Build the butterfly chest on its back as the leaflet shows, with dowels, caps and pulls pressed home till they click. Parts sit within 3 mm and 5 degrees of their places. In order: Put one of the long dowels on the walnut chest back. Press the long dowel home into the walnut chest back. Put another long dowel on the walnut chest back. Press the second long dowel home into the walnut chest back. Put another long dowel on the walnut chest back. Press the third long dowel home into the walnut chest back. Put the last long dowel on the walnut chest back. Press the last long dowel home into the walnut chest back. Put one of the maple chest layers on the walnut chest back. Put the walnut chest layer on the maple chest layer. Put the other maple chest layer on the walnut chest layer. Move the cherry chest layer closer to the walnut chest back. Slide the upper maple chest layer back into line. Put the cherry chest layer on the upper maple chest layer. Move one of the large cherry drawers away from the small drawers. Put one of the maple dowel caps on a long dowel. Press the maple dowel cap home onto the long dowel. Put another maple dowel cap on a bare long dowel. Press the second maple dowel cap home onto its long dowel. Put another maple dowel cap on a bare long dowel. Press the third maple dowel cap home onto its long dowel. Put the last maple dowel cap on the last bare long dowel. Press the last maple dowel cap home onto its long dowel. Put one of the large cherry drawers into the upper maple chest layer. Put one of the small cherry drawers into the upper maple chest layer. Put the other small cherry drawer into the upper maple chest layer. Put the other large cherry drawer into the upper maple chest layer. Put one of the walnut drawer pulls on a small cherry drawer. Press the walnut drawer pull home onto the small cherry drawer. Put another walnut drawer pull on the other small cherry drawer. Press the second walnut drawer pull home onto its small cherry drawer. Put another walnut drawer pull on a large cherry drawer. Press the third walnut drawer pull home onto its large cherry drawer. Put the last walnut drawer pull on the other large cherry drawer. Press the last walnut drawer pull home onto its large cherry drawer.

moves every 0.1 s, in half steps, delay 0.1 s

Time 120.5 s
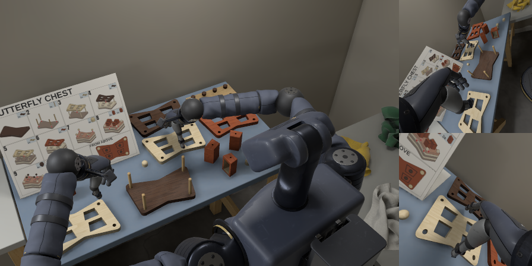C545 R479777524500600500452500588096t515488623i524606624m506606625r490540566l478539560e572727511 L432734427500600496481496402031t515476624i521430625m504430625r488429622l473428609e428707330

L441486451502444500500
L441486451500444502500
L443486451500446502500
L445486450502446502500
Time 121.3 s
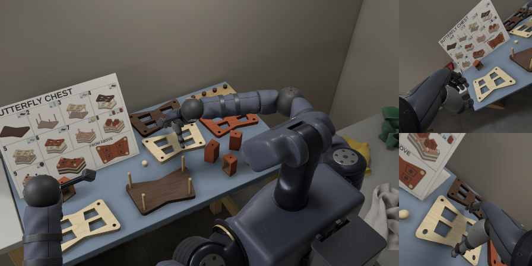C545 R478777523500600500452500588096t515488623i524606624m506606625r490540566l478539560e571727511 L408728406501600500558500419031t515476624i521430625m504430625r488429622l473428609e434719318

L476494480500478502500
hold
L500500500498500500500
hold
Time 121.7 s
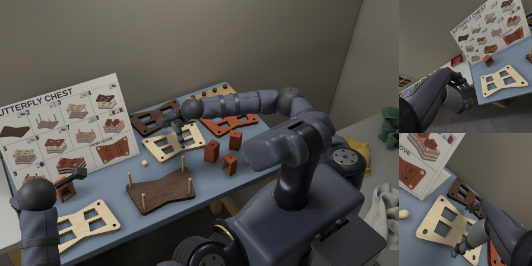C545 R478777523500600500452500588096t515488623i524606624m506606625r490540566l478539560e571727511 L405727404500600500566500425031t515476624i521430625m504430625r488429622l473428609e435719317

R500502500
R502516502
R505530505
R505536505
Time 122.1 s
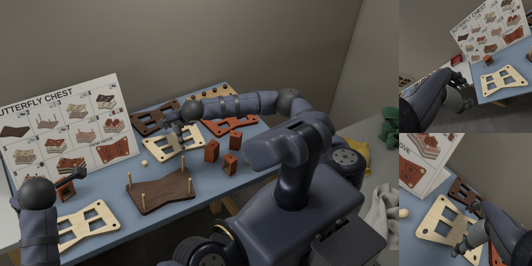C545 R479780524500600499452500588096t515488623i524606624m506606625r490540566l478539560e572728511 L404727404500600500566500425031t515476624i521430625m504430625r488429622l473428609e435719317

R503534504 L502500502
R500530500
R500522500
R500512500
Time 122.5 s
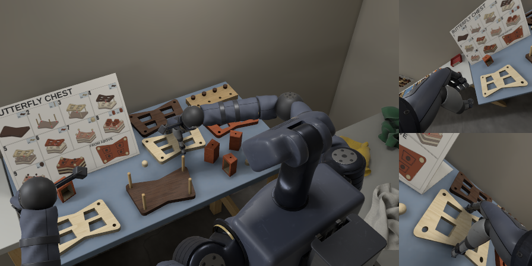C545 R479786524500600500452500588096t515488623i524606624m506606625r490540566l478539560e572732510 L405727404500600500566500425031t515476624i521430625m504430625r488429622l473428609e435719317

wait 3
Rm501500500
hold
hold
Rt500505501i500491501m500495500
hold
Rt500506501i500492501m500495500
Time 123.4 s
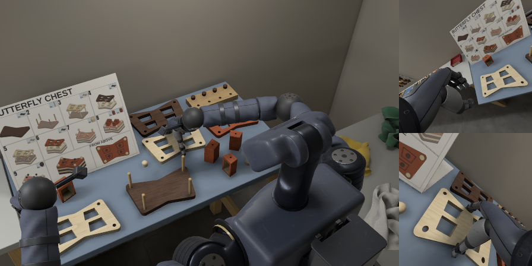C545 R479787524500600500452500588096t514488623i524601625m507604625r490540566l478539560e572732510 L405727404500600500566500425031t515476624i521430625m504430625r488429622l473428609e435719317

Rt501502501i500499501m500494500
hold
Rt501504502i500496501m500499500
Rt500514503i499491501m500495500r500500499l501500499
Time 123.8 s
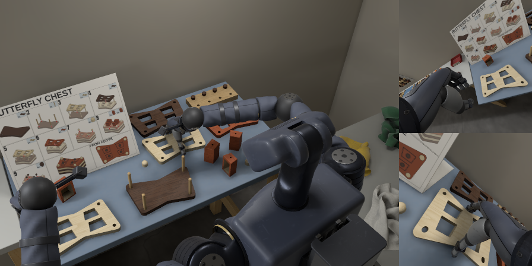C545 R479787524500600500452500588096t515488623i524601625m507600625r490540566l478539560e572732510 L405727404500600500566500425031t515476624i521430625m504430625r488429622l473428609e435719317

Rt499524505i499486502m500490501r500500497l501500497
Rt500531504i499483502m500486501
Rr500500497l501500497
Rt501529504m499486500r500500497l501500498
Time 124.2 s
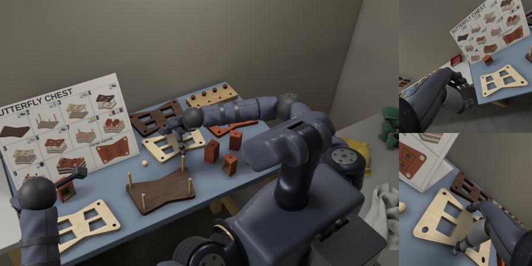C545 R479787524500600499452501588093t514491624i524599625m507600625r490540563l479539557e572732510 L405727404500600500566500425031t515476624i521430625m504430625r488429622l473428609e435719317

Rr500500497l500500498
Rr500500497l500500498
hold
Rr500501497l500501498
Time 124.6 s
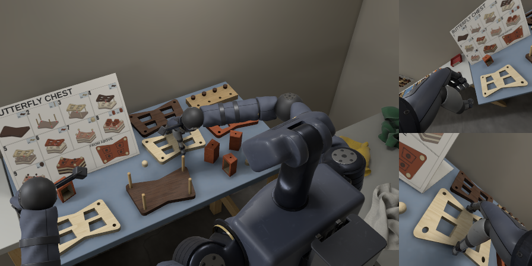C545 R479787524500600500452501588092t514492624i524599625m507600625r491540559l479539554e572732510 L405727404500600500566500425031t515476624i521430625m504430625r488429622l473428609e435719317

R502496500
R502484500e498486502
R500468500r499501499l500501498e501478504
R500450498500502500500e501472504
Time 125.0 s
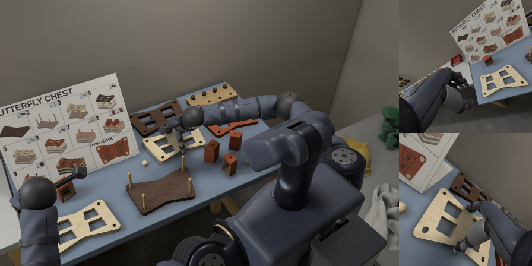C545 R479784524500600499452501588092t514492624i524599625m507600625r490541557l479541552e572730510 L405727404500600500566500425031t515476624i521430625m504430625r488429622l473428609e435719317

R502432489500504500500
R502418477500504500500t501528503r500501499
R505420459500504500500
R508428436500504500500
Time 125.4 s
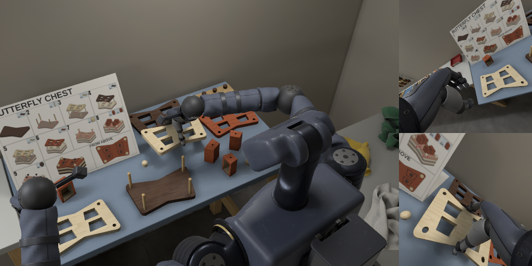C545 R480768519500600499454500589092t514492624i524599625m507599625r490542556l478541551e571723511 L405727404500600500566500425031t515476624i521430625m504430625r488429622l473428609e435719317

R511448417500504500500e488470498
R513468407500504500500
R514486402500506500500
R514498400
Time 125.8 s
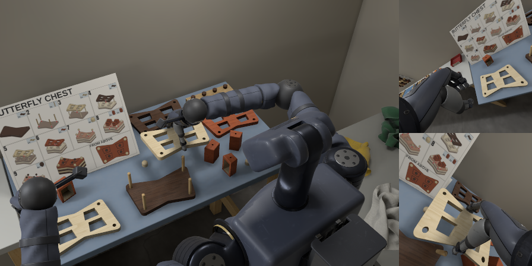C545 R482761500499600500458500591092t514492624i524599625m507599625r490542556l478541551e568719510 L405727404500600500566499425031t515476624i521430625m504430625r488429622l473428609e435719317

R512502403498504498500e464500488
R511502409498504498500e457482485
R511500421500504500500e463462484
R510500436e469458485
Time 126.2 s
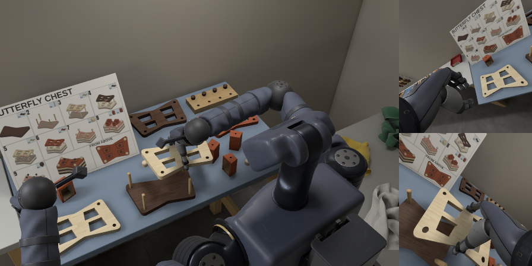C545 R485761481499600500460500592092t514492624i524599625m507599625r490542556l478541551e559715507 L405727404500600500566500425031t515476624i521430625m504430625r488429622l473428609e435719317

R507500458498502498500e478470487
R503500483e491486495
R502500498 Le500504502
Rt501526503r500501499l500501500
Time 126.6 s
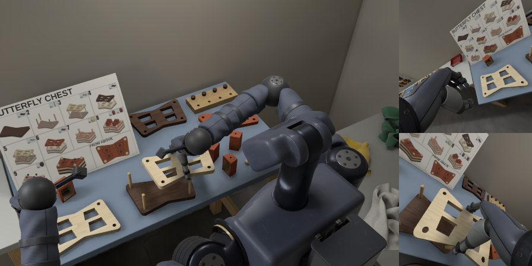C545 R486761476500600499461501592092t514492624i524599625m507599625r490542556l478541551e557712505 L405727404500600500566500425031t515476624i521430625m504430625r488429622l473428609e435719317

hold
hold
hold
hold
R480500491
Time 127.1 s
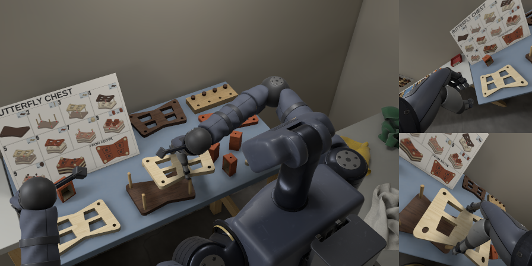C545 R486761476500600499461501592092t514492624i524599625m507599625r490543556l478542551e557712505 L405727404500600500566500425031t515476624i521430625m504430625r488429622l473428609e434719317

R461500482502500500500
R447498476e448492470
R443500475502500500500
R452504478
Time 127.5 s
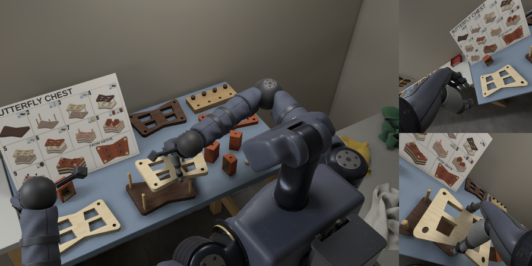C545 R477761472500600500461500592092t514492624i524599625m507599625r490543556l478542551e547711500 L405727404500600500566499425031t515476624i521430625m504430625r488429622l473428609e434719317

R467510485
R483512493
R493512497
R500512500
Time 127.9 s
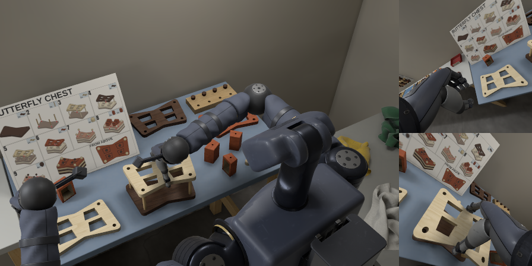C545 R470764469501600500461500592092t514492624i524598625m507599625r490543556l478542551e543713497 L405728404500600500566499425031t515476624i521430625m504430625r488429622l473428609e435719317

R502510500
R502506500
hold
hold
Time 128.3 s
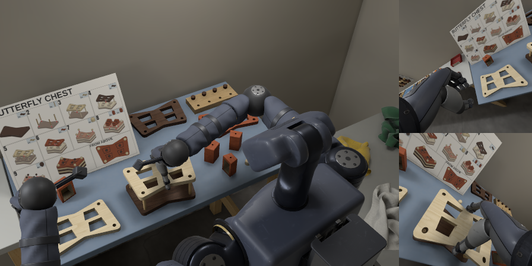C545 R470766469500600500461500592092t514492624i524598625m507599625r490543556l478542551e543714497 L405727404500600500566500425031t515476624i521430625m504430625r488429622l473428609e435719317

hold
Ri500483502m498486501
hold
hold
R500506500
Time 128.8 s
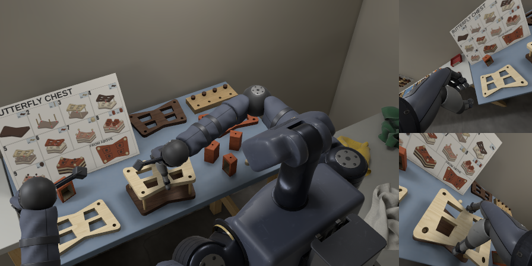C545 R470766469500600500461500592092t514491624i524598625m506599626r490543556l478542551e543714497 L405727404500600500566500425031t515476624i521430625m504430625r488429622l473428609e435719317

R500514500
R500524500
R500532500
R502540500
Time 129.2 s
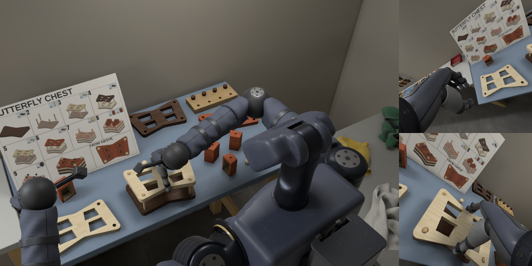C545 R470771469500600500461500592092t514491624i524598625m506599626r490543556l478542551e543717497 L405727404500600500566500425031t515476624i521430625m504430625r488429622l473428609e435719317

R502544498e498516498
R500542498
R500536500
R500530500
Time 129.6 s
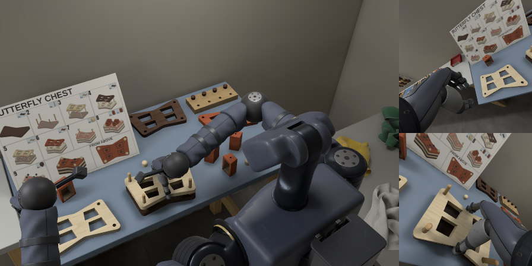C545 R470780469500600500461500592092t514491624i524598625m506599626r490543556l478542551e542721497 L405727404500600500566500425031t515476624i521430625m504430625r488429622l473428609e434719317

R502522500
R500510500
hold
hold
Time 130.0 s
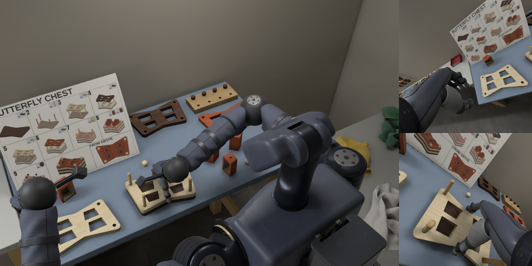C545 R470783469500600501461499592092t514491624i524598625m506599626r490543556l478542551e542723496 L405727404500600500566500425031t515476624i521430625m504430625r488429622l473428609e434719317

hold
R502502500t501519503i500488501m499490500
R502504500t500506502i500496501m500497501
R500502500t500499500i500501500m500501500
R500500500t500499500i500502500m500502500
R500492500t500499500i500503500m500503500
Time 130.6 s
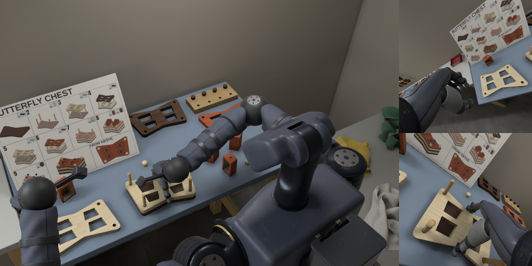C545 R470783469500600500461500592096t514488623i523600625m506600626r490543556l478542551e542723496 L405727404500600500566500425031t515476624i521430625m504430625r488429622l473428609e434719317

R500480500t500498499i500504500m500504500
R500466500t501499500i500505499m500504500r500498504l500498503
R502460500i500503499m500503499r500499503l501497505
R502472500m500502499r500498507l501498506
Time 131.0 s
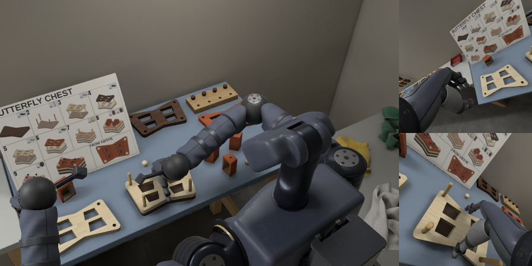C545 R470778469500600500461500592096t514487623i524605624m506605626r490542558l478541552e542720497 L405727404500600500566500425031t515476624i521430625m504430625r488429622l473428609e434719317

Rr500499504
Rl500500504
Rr500500502l500500502
R500496500r500500502l500500502
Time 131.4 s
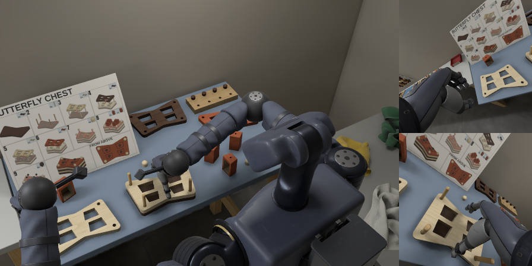C545 R470776469500600500461500592096t515487623i524606624m506606625r490540563l478539558e542719497 L405727404500600500566500425031t515476624i521430625m504430625r488429622l473428609e434719317

R500470500r500500502e503480504
R500442502r500500502e505464503
R500434502e502460500
R501442506
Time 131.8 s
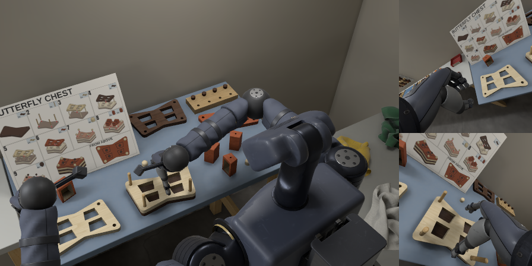C545 R470768469500600500461500592096t515487623i524606624m506606625r490540565l478539559e543714497 L405727404500600500566500425031t515476624i521430625m504430625r488429622l473428609e434719317

R497458529500498500500
R493474556
R491490581500498500500
R490500597500496500500
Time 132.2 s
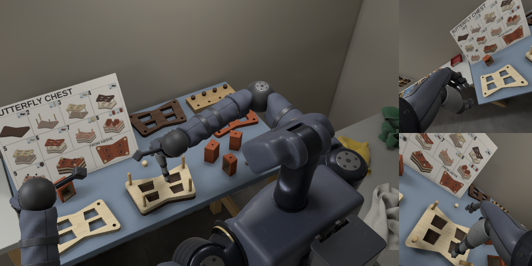C545 R469760477500600500460500592096t515487623i524606624m506606625r490540566l478539559e548711500 L405727404500600500566500425031t515476624i521430625m504430625r488429622l473428609e434720318

R489510603e538500524
R489512605500496502500
R489514603
R489518603500498500500
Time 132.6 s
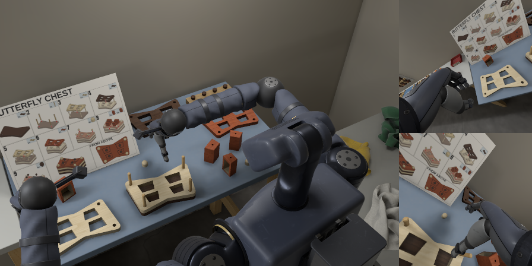C545 R467761500500600500458500591096t515487623i524606624m506606625r490540566l478539559e555712505 L405727404500600500566499425031t515476624i521430625m504430625r488429622l473428609e435719317

R487516606500496500500
R487516606
R487516604502496502500e504510501
R486516602e495510497
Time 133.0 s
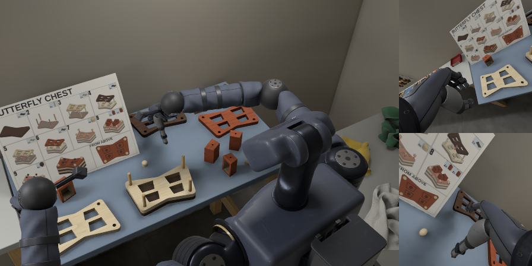C545 R464765522501600499456501590096t515487623i524606624m506606625r490540566l478539559e556715506 L405727404500600500566500425031t515476624i521430625m504430625r488429622l473428609e435719317

R486518602502498502500e485514494
R486522600500496502500e478518487
R487526595e466520481
R488530585
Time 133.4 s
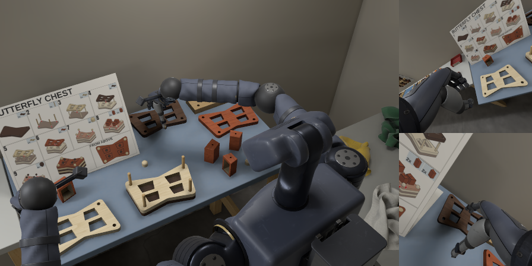C545 R462769544500600500453500588096t515487623i524606624m506606625r490540566l478539559e551719503 L405728404500600500566500425031t515476624i521430625m504430625r488429622l473428609e435719317

R492534562502498502500
R494536537
R495522517
R497508505500500500500
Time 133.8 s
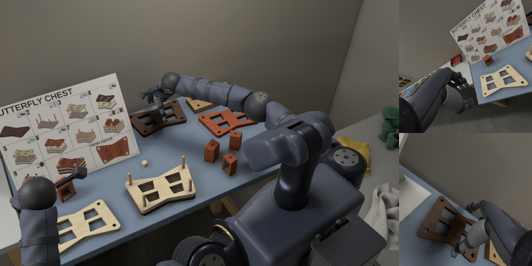C545 R461777556500600500452500588096t515487623i524606624m506606625r490540566l478539559e544723498 L405727404500600500566500425031t515476624i521430625m504430625r488429622l473428609e435719317

hold
hold
hold
hold
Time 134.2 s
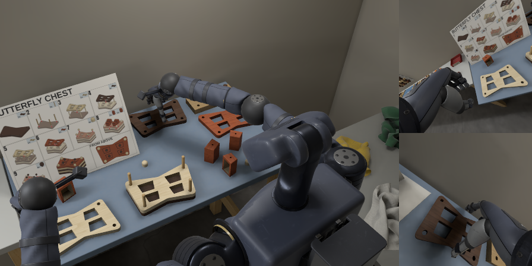C545 R460777556500600500452500588096t515487623i524606624m506606625r490540566l478539559e544723498 L405727404500600500566500425031t515476624i521430625m504430625r488429622l473428609e435719317

hold
R504516501
R507530503
R505538503
R502536502
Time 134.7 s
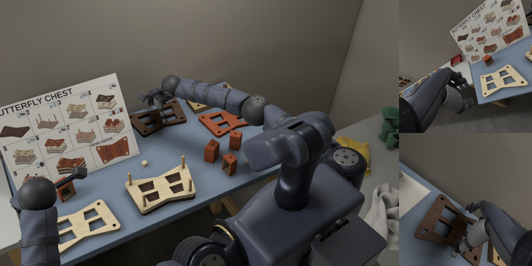C545 R461781557500600500452500588096t515487623i524606624m506606625r490540566l478539559e544726497 L405727404500600500566500425031t515476624i521430625m504430625r488429622l473428609e435719317

R500530498
R500522500
R500512500
hold
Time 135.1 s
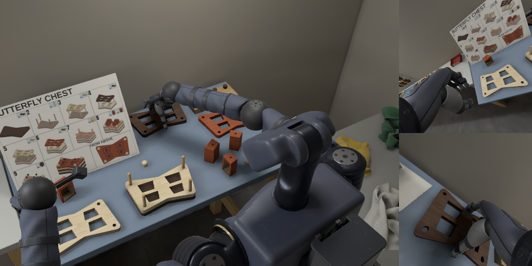C545 R461787557500600500452500588096t515487623i524606624m506606625r490540566l478539559e543729496 L405727404500600500566500425031t515476624i521430625m504430625r488429622l473428609e435719317

hold
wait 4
Rt500505501i500491501m500495500
hold
Rt500506501i500493500m500494500
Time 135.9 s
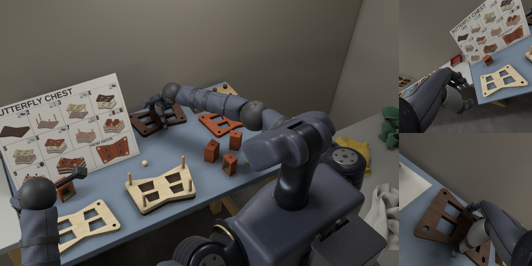C545 R461787557500600500452500588096t515489623i524601625m506604625r490540566l478539559e543729496 L405727404500600500566500425031t515476624i521430625m504430625r488429622l473428609e435719317

Rt500502501i500500501m500494500
Rm500494500
Rt501512504i500491502m500495501l501500499
Rt500522504i499484501m500491501r500500497l501500497
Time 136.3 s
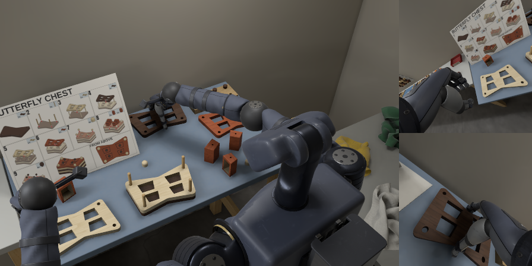C545 R461787557500600500452500588096t515489623i524601625m506600625r490540566l478539559e543729496 L405727404500600500566500425031t515476624i521430625m504430625r488429622l473428609e435719317

Rt500531504i499482501m500487501
Rr500500497
Rm500486500r500500497l500500498
Rl500500498
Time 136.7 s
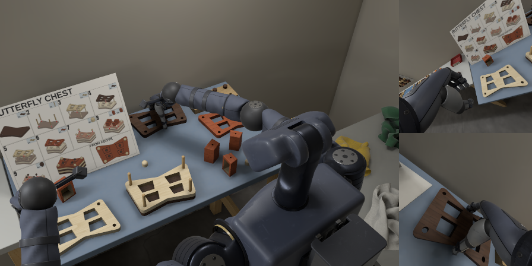C545 R461787557500600500452500588092t514492624i523598625m507600625r490540561l479540556e543729496 L405727404500600500566500425031t515476624i521430625m504430625r488429622l473428609e435719317

Rr500500497l500501498
Rr500500497l501501498
R500494500
R500482500t501528503r500501498l500501498
R500462500
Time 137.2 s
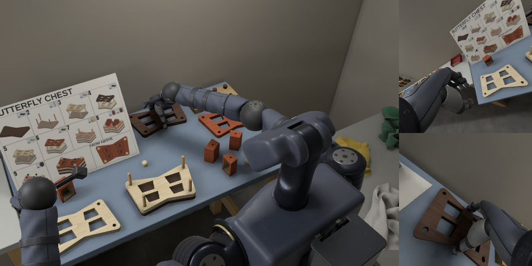C545 R461786557500600500452500588092t514492624i523598625m507600625r491540558l479541553e543728497 L405728404500600500566499425031t515476624i521430625m504430625r488429622l473428609e435719317

R504444497
R510428488500502500500m499486500r499501499l500501498
R519412479e544446533
R532414462500502500500e563446540
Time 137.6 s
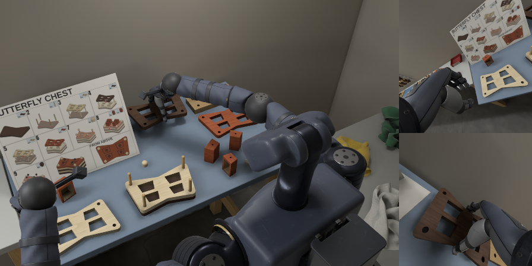C545 R463771555500600500453500588092t514492624i523598625m507600625r490542557l478542551e549720502 L405728404500600500566499425031t515476624i521430625m504430625r488429622l473428609e434719317

R549430441500504500500t502528504r500501499e578458542
R559452425e581468537
R565478418498504498500
R563490413
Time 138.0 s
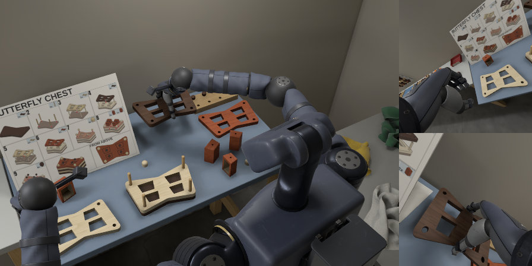C545 R474761540499600501455499589093t515491624i523598625m506599625r490542556l478542550e567713510 L405727404500600500566500425031t515476624i521430625m504430625r488429622l473428609e434720318

R558496409498502500500
R551500404498504500500
R540502400t500528504i500483502r500501500e521488505
R529502394498502498500
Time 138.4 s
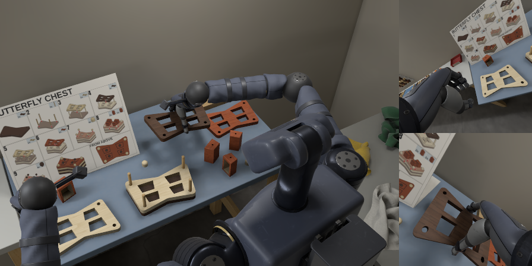C545 R485760520499600500457499590093t515491624i523598625m506599625r490543556l478542550e576712512 L405727404500600500566499425031t515476624i521430625m504430625r488429622l473428609e434719318

R519500392500502498500
R508502391500504498500
R498502391498504498500
R493502394e440498482
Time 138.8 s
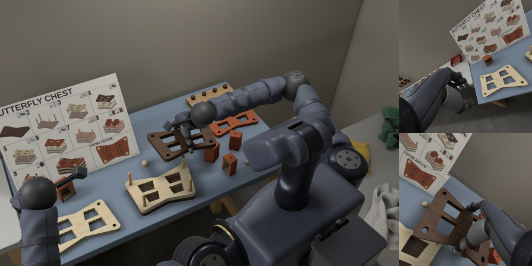C545 R487760497499600501460499591093t515491624i524598625m507600625r490543556l478542550e570711511 L405727404500600500566499425031t515476624i521430625m504430625r488429622l473428609e434719317

R492500400498502498500e438494478
R493498412500502500500e444496479
R496498430500502500500e454488479
R499500456e469482483
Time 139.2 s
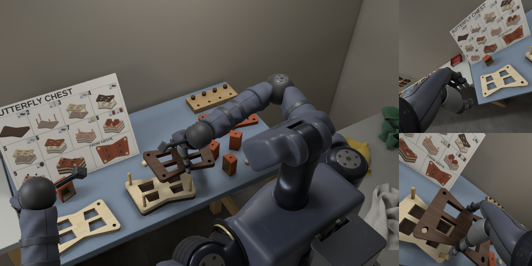C545 R486760478499600501461499592093t515491624i524598625m507600625r490543556l478542550e558710506 L405728404500600500566500425031t515476624i521430625m504430625r488429622l473428609e435719317

R499500480
hold
hold
hold
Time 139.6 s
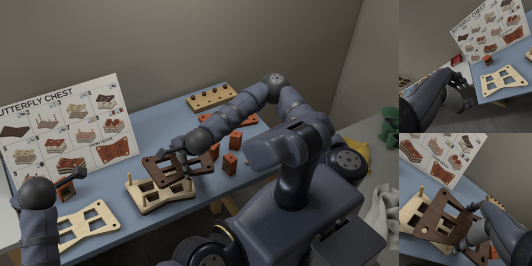C545 R485761476499600500461500592093t515491624i524598625m507600625r490543556l478542550e556708505 L405727404500600500566500425031t515476624i521430625m504430625r488429622l473428609e434719317

hold
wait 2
R483500493
R463500482t501527504m499486501
R447500474500500498500
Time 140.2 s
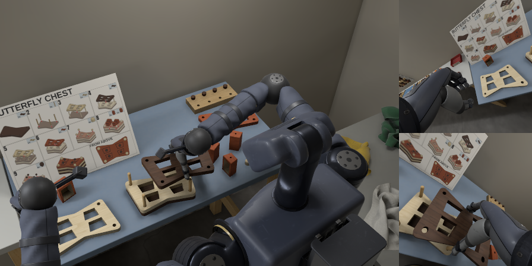C545 R483761475499600500461500592093t515491624i524598625m507600625r490543556l478542550e553709503 L405727404500600500566500425031t515476624i521430625m504430625r488429622l473428609e434719317

R443500475
R452506480
R467512485500500500500
R485516492
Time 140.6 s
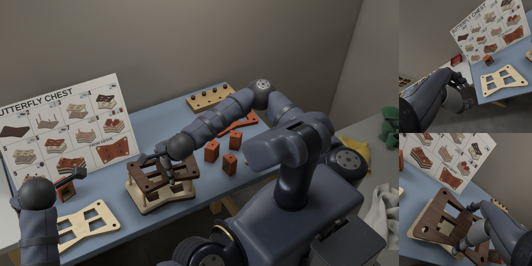C545 R472762470501600500461501592093t515491624i524598625m507599626r490543556l478542550e544710497 L404728404500600500566500425031t515476624i521430625m504430625r488429622l473428609e434719317

R496514499e493502495
R500512500e498500498
R500510500
hold
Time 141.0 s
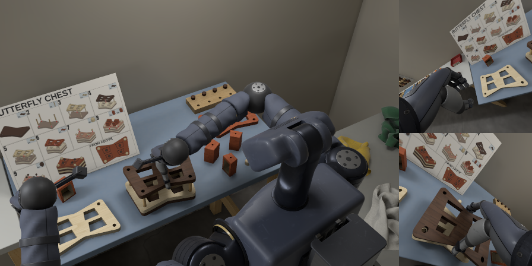C545 R471765469501600500461500592093t515491624i524598625m506599626r490543556l478542550e543711497 L405727404500600500566500425031t515476624i521430625m504430625r488429622l473428609e435719317

hold
hold
hold
hold
R502508500
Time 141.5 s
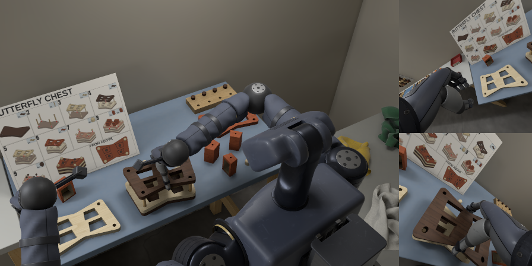C545 R471766469501600500461500592093t515491624i524598625m506599626r490543556l478542550e543711497 L405727404500600500566500425031t515476624i521430625m504430625r488429622l473428609e435719317

R502518500
R500528500
R500534500
R500538500
